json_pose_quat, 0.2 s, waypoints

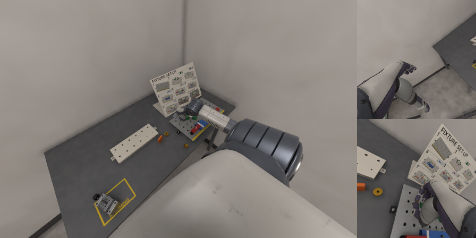R 453 -425 106, 0 1 -100, 96 -27 0, 0, tips 18 37 106, 19 53 108, 7 43 69, -10 41 61, -21 40 55. L 332 511 484, 0 0 -100, -100 0 0, 96, tips 15 12 123, 21 -106 124, 4 -106 125, -13 -107 122, -28 -104 102. Base. Head -45 50. Camera 104 -54 720, 45 -45 -77, -71 -71 0
{"right": {"position": [0.453, -0.425, 0.106], "rotation": [0.004, -0.795, -0.606, -0.002], "gripper": 0.000, "thumb": [0.018, 0.037, 0.106], "index": [0.019, 0.053, 0.108], "middle": [0.007, 0.043, 0.069], "ring": [-0.010, 0.041, 0.061], "little": [-0.021, 0.040, 0.055]}, "left": {"position": [0.332, 0.511, 0.484], "rotation": [0.000, -0.707, 0.707, 0.000], "gripper": 0.096, "thumb": [0.015, 0.012, 0.123], "index": [0.021, -0.106, 0.124], "middle": [0.004, -0.106, 0.125], "ring": [-0.013, -0.107, 0.122], "little": [-0.028, -0.104, 0.102]}, "base": [0.000, 0.000, 0.000], "head": [-0.784, 0.874]}

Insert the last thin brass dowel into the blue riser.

{"right": {"position": [0.425, -0.478, 0.105], "rotation": [0.004, -0.816, -0.578, -0.002], "thumb": [0.018, 0.039, 0.105], "index": [0.020, 0.051, 0.107], "little": [-0.021, 0.039, 0.056]}, "left": {"rotation": [0.000, -0.707, 0.707, 0.001]}, "head": [-0.781, 0.874]}
